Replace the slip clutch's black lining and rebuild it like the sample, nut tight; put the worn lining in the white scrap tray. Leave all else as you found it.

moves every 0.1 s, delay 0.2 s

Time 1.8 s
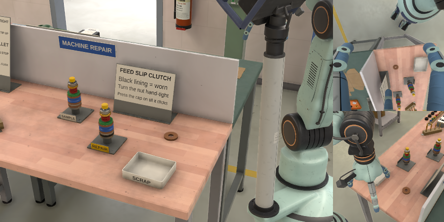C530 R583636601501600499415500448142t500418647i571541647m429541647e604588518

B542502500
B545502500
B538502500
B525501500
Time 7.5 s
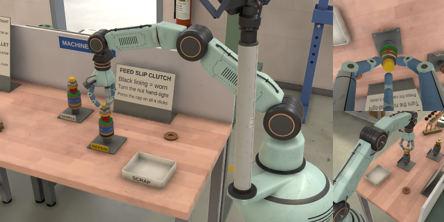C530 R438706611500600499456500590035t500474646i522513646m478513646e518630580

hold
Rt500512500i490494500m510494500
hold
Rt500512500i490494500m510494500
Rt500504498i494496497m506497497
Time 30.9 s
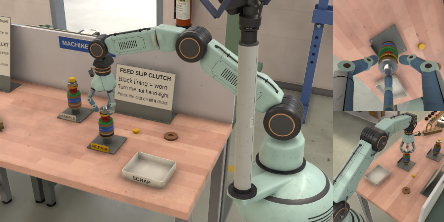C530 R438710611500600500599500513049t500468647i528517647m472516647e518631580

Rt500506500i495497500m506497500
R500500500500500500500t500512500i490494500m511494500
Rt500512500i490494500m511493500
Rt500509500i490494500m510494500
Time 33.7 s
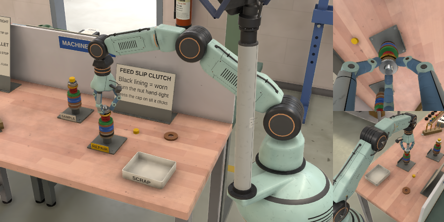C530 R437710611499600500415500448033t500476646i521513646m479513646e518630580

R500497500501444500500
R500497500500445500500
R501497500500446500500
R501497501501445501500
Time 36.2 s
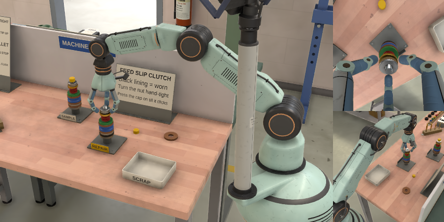C530 R438710611499600500475500403049t500467646i528516647m472516647e518630580

R500500500499554500500
R499500500499554500500
R500500500499555500500
R500500500499555500500
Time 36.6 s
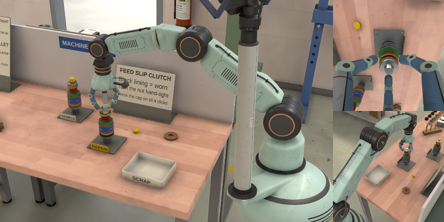C530 R438710611500600500407500462049t500467646i528516647m472516647e518630580

R500500500500555500500
R500500500500554500500
R500500500499555500500
R500500500499556500500
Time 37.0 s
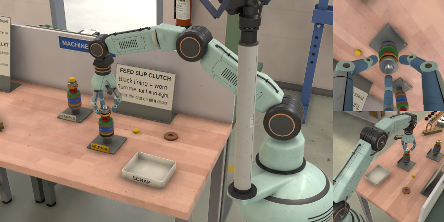C530 R438710611500600501406500533049t500467646i528516647m472516647e518630580

R500500500499555500500
R500500500499554500500
R500500500499555500500
R500501500499555500500
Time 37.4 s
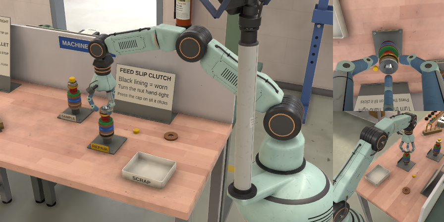C530 R437710611500600500461500592049t500467646i528516647m472516647e518631580

R500501500499554499500
R500500500500555499500
R500500500500555500500
R500500500500554500500
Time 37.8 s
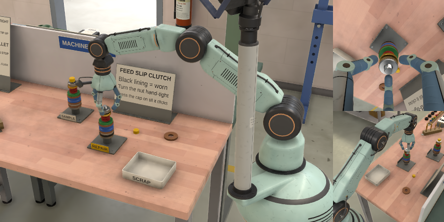C530 R438710611501600500551500586049t500467646i528516647m472516647e517632580

R500500500499555500500
R500500500500552500500
R500500500500532500500
hold
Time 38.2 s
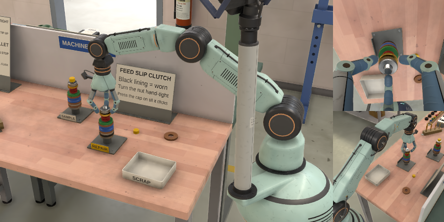C530 R437710611500600500597500523049t500467646i528516647m472516647e518631580

hold
hold
Rt500512500i490494500m511494500
hold
Rt500512500i489494500m511493500
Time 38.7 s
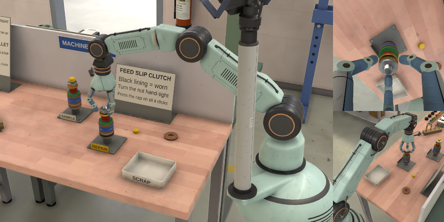C530 R437710611500600499599500513049t500468646i528516647m472516647e518631580

Rt500503498i497498498m504497497
Rt500509495i488493493m512492493
Rt500516492i481488488m520488488
R500500500500488500500t500513494i485491492m515491492
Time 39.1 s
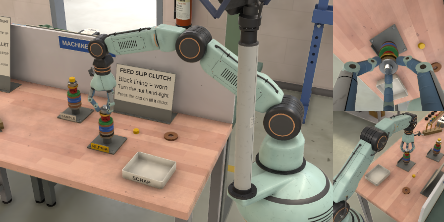C530 R437710611500600499599500513035t500474647i522513647m478513647e518631580

R500499500500466500500t500513495i485491493m516490492
R500499500501451500500t500512495i487492494m515492493
R500498500501446500500t500513495i486491493m516491492
R501498500501445500500t500514494i484489492m519490491
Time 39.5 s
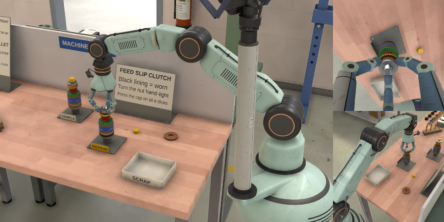C530 R437710611500600499589500546034t500475646i521513646m478512647e517631580

R501498500500445500500t500516493i482488490m520489489
R501498500500446500500t500517492i481487489m521489488
R500498500500445500500m521488489
R500498500501445500500t500517493
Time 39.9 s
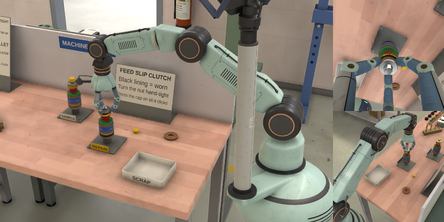C530 R437710611501600500517500599033t500475646i521512646m479512646e517631580

R501498500501444501500
R501498500500445501500
R501498500500445500500
R501498500501445500500
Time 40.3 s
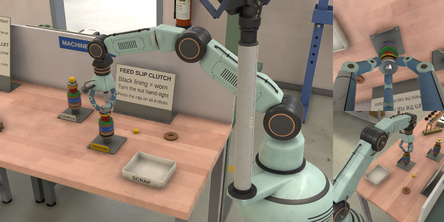C530 R437710611500600500446500584033t500475646i521513646m479512646e518631580

R501497500501445500500
R501497500501445500500
R501497501501445500500
R501497501500445500500
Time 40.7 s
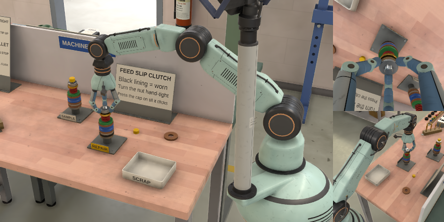C530 R437710611500600501400500507033t500476646i521513646m479512646e518631580

R501497501500444500500
R501497500501446501500
R501497500501445501500
R500497501500444500500
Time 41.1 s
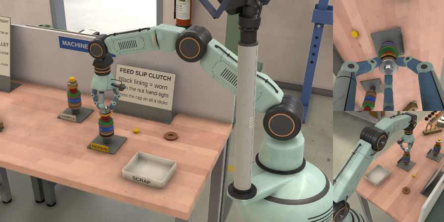C530 R437710611500600500421500439033t500476646i521513646m479512647e518630580

R500497501500444500500
R501497500501445500500
R501497500501445500500
R500497500500446500500
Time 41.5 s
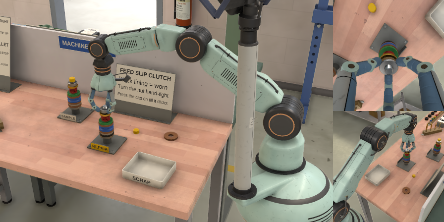C530 R437710611500600500493500400033t500476646i521513646m478512647e518631580

R501496500500446501500
R501496500501458501500
R501497500501480500500
hold
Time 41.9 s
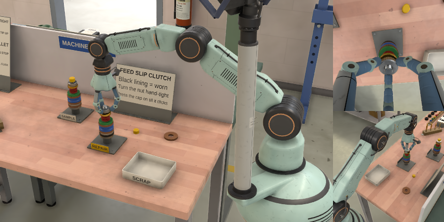C530 R437710611500600500570500429033t500475646i521513646m478512647e518630580

Ri482486490m522488488
hold
Rt500508497i491492496m512494495
Rt500501500i500501500m500500501
R500498500500503500500t500498500i502501500m498501500
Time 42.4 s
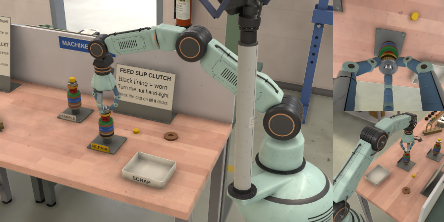C530 R437710611500600500574500432034t500475646i521513646m478512647e518631580

R500498500500507500500t500496500i503502500m497502500
R501500500499518500500t500494500i505503500m494503499
R501501500499533500500t500494500i505503500
R500501500500544500500t500497500i504502500m497502499
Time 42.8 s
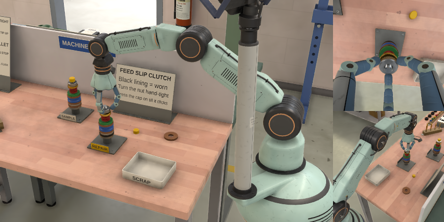C530 R438709611500600500563500423042t500471647i524515647m475514647e518630580

R500500500500551500500t500499500i502500500
R500500500499554500500
R500500500499555500500
R500500500499555500500
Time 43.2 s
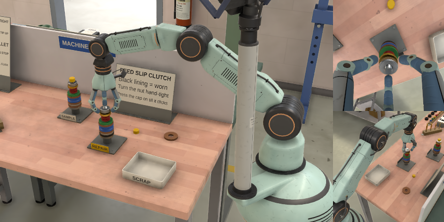C530 R438709611499600500495500400049t500468647i528516647m472516646e518630580

R500500500499554500500
R500500500500555500500
R500500500500554499500
R499500500499554500500
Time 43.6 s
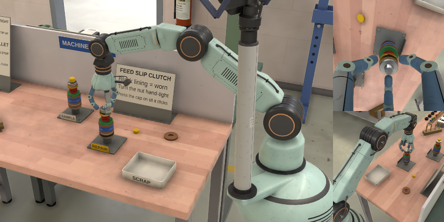C530 R438709611500600501417500445049t500468647i528516647m472516646e518630580

R499501500499554500500
R500500500499555500500
R501500500499554500500
R501500500499554500500
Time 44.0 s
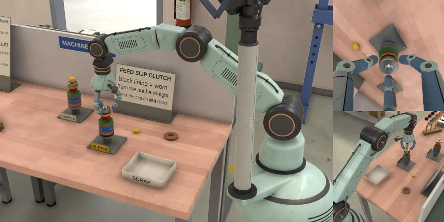C530 R437710611500600500401500514049t500468647i528516647m472516646e518631580

R500500500500555500500
R500500500500554500500
R500501500499554500500
R500501500499555500500
